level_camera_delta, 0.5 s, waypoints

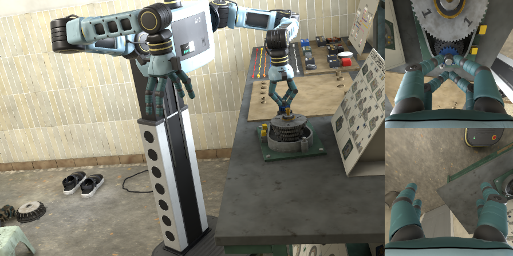R -115 363 1101, 0 100 0, 63 0 78, 112, tips 19 -66 131, 19 66 131, -19 66 131, -19 -66 131. L 241 544 1478, 0 100 0, -100 0 4, 13, tips 19 14 130, 19 -15 131, -19 -5 130, -19 6 130. Base. Camera 677, -6 37 93, 99 16 0

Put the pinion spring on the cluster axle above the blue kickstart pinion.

R501499500 L501502500500500500512t500508500i500492500m500489501r500510500 B500500500
